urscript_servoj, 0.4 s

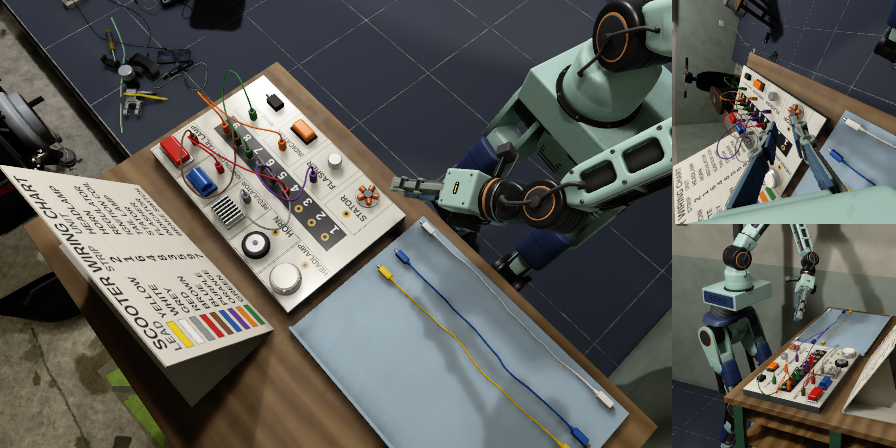R joints -73 39 -51 133 -34 31 8, 405 -30 155, 25 -68 -69, -68 39 -63, 24. Torso joints 403. Base. Camera 729 269 945, -21 -35 -91, -87 50 1
servoj([-1.2695, 0.6734, -0.8944, 2.3256, -0.5935, 0.5419, 0.1317])
rq_move(210)
set_torso([0.403])
set_base([0.000, 0.000, 0.0000])

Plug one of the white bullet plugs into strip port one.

servoj([-1.2143, 0.7246, -0.6431, 2.2668, -0.6006, 0.6800, -0.1452])
